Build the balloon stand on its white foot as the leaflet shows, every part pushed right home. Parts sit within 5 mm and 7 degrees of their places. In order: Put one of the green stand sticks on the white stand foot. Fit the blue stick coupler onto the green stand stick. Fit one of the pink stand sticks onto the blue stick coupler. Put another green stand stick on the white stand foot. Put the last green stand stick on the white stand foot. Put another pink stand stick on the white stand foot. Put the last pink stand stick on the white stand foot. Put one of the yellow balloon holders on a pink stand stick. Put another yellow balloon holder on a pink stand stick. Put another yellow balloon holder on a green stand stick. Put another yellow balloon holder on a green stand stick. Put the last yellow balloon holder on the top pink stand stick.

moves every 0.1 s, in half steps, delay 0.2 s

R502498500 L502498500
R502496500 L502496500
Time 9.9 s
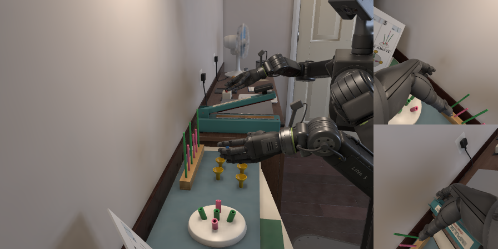C521 R547580573422532446454529584081t513490603i518589604m503590605r489590602l476588586e643582626 L529581428447528580583495556081t513510603i518411604m503411605r489410602l476412586e631615404

R502490500e500490500 L502490500e500492500
R502480500e500480500 L502480500e500480502
R502468500e502468500 L502468500e502468502
R504458500e500460500 L504458500e502460502
R504448500e500452500 L504450500e500452498
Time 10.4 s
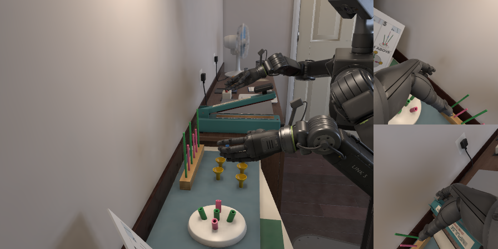C521 R547578573422532446454529584081t513490603i518589604m503590605r489590602l476588586e643580626 L529579428447528580583495556081t513510603i518411604m503411605r489410602l476412586e631614404

R504440500e498448500 L502440500e496448494
R502438500e496446500 L502438500e494446495
R502444500e498448500 L502442500e498448498
R502446500e498448500 L502444500e500448498
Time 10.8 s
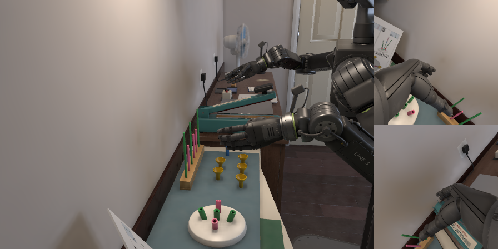C521 R547568573422532446454529584081t513490603i518589604m503590605r489590602l476588586e643569626 L529569428447528580583495556081t513510603i518411604m503411605r489410602l476412586e630603404

R502448500e500448500 L502446500e500448500
R502446500e500448500 L504446500e500448500
R502446500e500448500 L504448500e500450500
R504450500e500450500 L502450500e500452500
